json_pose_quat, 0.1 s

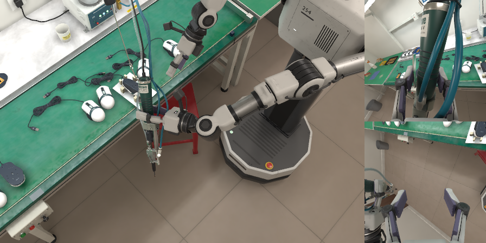R 596 -251 472, 57 0 -82, -79 -27 -55, 75. L 787 -193 492, 38 -89 -24, -84 -23 -50, 44. Camera 1113 252 1532, -33 -29 -90, -71 70 4
{"right": {"position": [0.596, -0.251, 0.472], "rotation": [0.183, -0.759, 0.578, -0.237], "gripper": 0.075}, "left": {"position": [0.787, -0.193, 0.492], "rotation": [0.189, 0.519, -0.593, 0.586], "gripper": 0.044}}

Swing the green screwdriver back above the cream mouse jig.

{"right": {"position": [0.609, -0.224, 0.523], "rotation": [0.195, -0.765, 0.565, -0.240], "gripper": 0.072}, "left": {"position": [0.788, -0.189, 0.493], "rotation": [0.191, 0.520, -0.591, 0.587], "gripper": 0.040}}
